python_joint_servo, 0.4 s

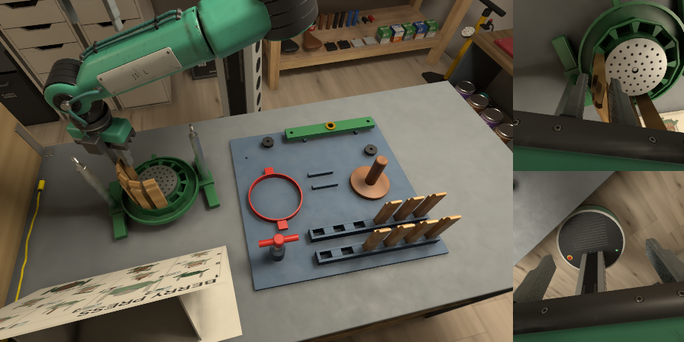R joints 93 42 -80 132 -80 97 -89, 402 -137 330, 0 0 -100, 0 -100 0, 110. L joints 91 12 -108 78 95 -73 73, 641 3 154, 0 -1 -100, -14 99 -1, 26. Torso joints 758. Base. Camera 922 426 684, -53 -18 -83, -30 95 -2
right.servo_j([1.629, 0.731, -1.398, 2.297, -1.399, 1.700, -1.560])
right.gripper.move(0.110)
left.servo_j([1.593, 0.216, -1.882, 1.358, 1.662, -1.266, 1.268])
left.gripper.move(0.026)
torso.move(0.758)
base.move(0.000, 0.000, 0.000)

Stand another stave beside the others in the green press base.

right.servo_j([1.627, 0.728, -1.400, 2.296, -1.402, 1.699, -1.559])
left.servo_j([1.657, 0.316, -1.842, 1.443, 1.692, -1.333, 1.216])
torso.move(0.759)
